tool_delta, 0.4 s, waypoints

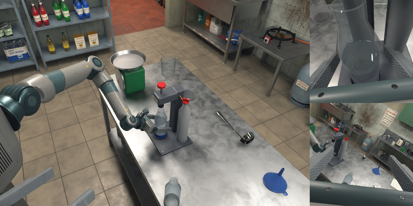R -186 469 269, 57 22 79, 82 -26 -52, 128. L 53 1015 975, 71 51 48, 55 1 -83, 104. Camera 1112, 0 66 75, 100 0 0

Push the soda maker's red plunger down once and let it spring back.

R500500500500500500500 L501500449500500500500
